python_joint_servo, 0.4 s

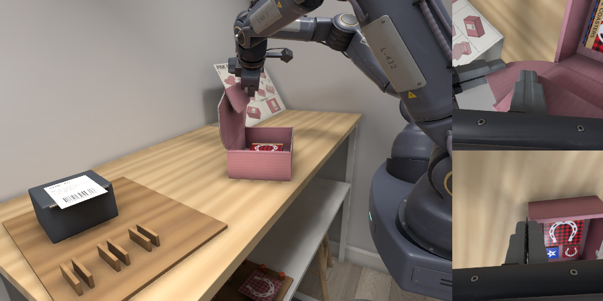R joints 14 44 48 57 -38 95 -76, 566 -177 170, -3 19 -98, -98 -17 0, 2. L joints -13 33 25 85 -7 40 46, 518 -98 191, 27 -63 -73, -12 73 -67, 0. Torso joints 435. Base. Camera 227 693 303, 42 -85 -33, -91 -42 -6
right.servo_j([0.249, 0.764, 0.834, 0.999, -0.671, 1.666, -1.322])
right.gripper.move(0.002)
left.servo_j([-0.220, 0.579, 0.439, 1.486, -0.127, 0.695, 0.803])
left.gripper.move(0.000)
torso.move(0.435)
base.move(0.000, 0.000, 0.000)

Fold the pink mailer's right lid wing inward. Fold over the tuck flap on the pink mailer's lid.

right.servo_j([0.250, 0.762, 0.834, 1.002, -0.672, 1.664, -1.321])
right.gripper.move(0.000)
left.servo_j([-0.248, 0.527, 0.435, 1.525, -0.124, 0.706, 0.842])
